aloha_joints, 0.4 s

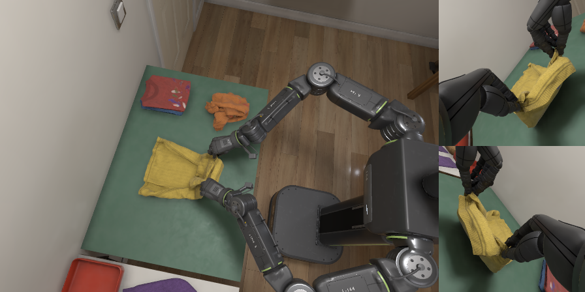R joints 87 32 -104 87 45 -36 58, 652 -72 157, 22 9 -97, 89 39 24, 1, tips 13 30 106, 19 44 106, 3 45 106, -11 39 102, -23 40 92. L joints 76 32 -86 87 43 -45 47, 652 59 166, 23 -9 -97, -89 39 -24, 0, tips 11 -33 105, 14 -45 106, 3 -43 105, -10 -38 103, -23 -40 92. Torso joints 727. Base. Camera 637 272 1155, 1 -36 -93, -98 -19 7
[1.323, 0.554, -1.498, 1.517, 0.746, -0.786, 0.825, 0.00, 0.011, -0.033, 0.105, 0.014, -0.045, 0.106, 0.003, -0.043, 0.105, -0.010, -0.038, 0.103, -0.023, -0.040, 0.092, 1.522, 0.564, -1.817, 1.512, 0.787, -0.626, 1.013, 0.01, 0.013, 0.030, 0.106, 0.019, 0.044, 0.106, 0.003, 0.045, 0.106, -0.011, 0.039, 0.102, -0.023, 0.040, 0.092, 0.727, 0.000, 0.000, 0.000]

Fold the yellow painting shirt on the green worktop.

[1.186, 0.638, -1.496, 1.725, 0.525, -0.833, 0.987, 0.00, 0.015, -0.058, 0.094, 0.017, -0.029, 0.100, 0.004, -0.037, 0.103, -0.010, -0.039, 0.103, -0.023, -0.040, 0.092, 1.393, 0.650, -1.788, 1.711, 0.519, -0.712, 1.197, 0.00, 0.016, 0.059, 0.093, 0.016, 0.027, 0.099, 0.004, 0.036, 0.101, -0.011, 0.039, 0.102, -0.023, 0.040, 0.092, 0.726, 0.000, 0.000, 0.000]
